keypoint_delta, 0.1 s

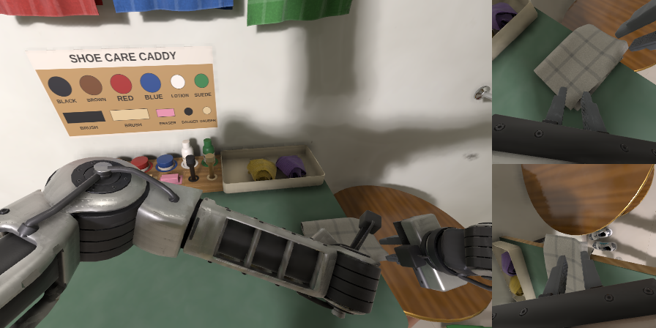R 299 438 287, -8 82 56, 25 56 -79, 22. L 171 438 270, 24 76 60, 62 36 -70, 24. Base. Head -10 37. Camera 1265, 0 60 80, 100 0 0

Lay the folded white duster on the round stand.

R501484494498505496502503497 L499486494504501496504503497 B500500500
